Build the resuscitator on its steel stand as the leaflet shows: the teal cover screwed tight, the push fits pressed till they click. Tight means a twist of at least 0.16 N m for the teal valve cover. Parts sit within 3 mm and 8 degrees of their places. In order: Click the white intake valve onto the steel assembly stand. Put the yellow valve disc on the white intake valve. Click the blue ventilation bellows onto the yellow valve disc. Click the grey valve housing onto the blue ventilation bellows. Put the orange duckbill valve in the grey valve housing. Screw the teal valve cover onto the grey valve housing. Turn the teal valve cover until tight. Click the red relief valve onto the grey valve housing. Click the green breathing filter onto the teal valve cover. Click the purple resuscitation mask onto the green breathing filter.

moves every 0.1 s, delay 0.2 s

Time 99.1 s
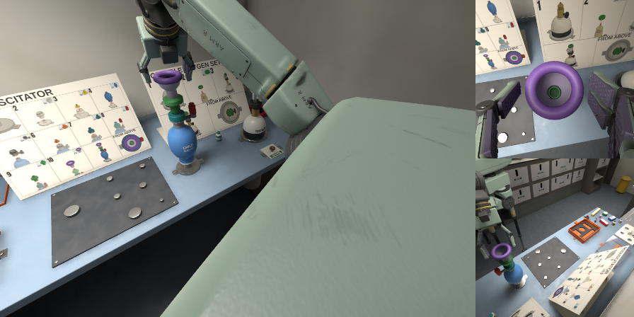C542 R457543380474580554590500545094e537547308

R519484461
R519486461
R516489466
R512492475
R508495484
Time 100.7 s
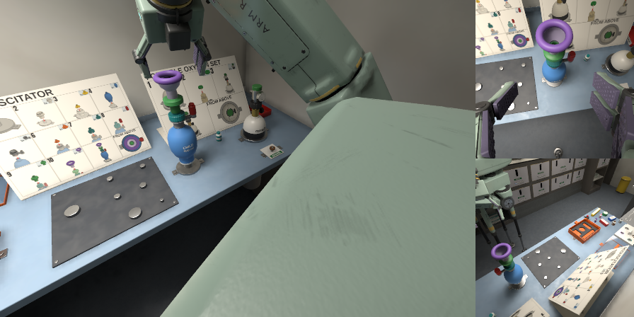C542 R469533356474580554589500545094e548545298

done
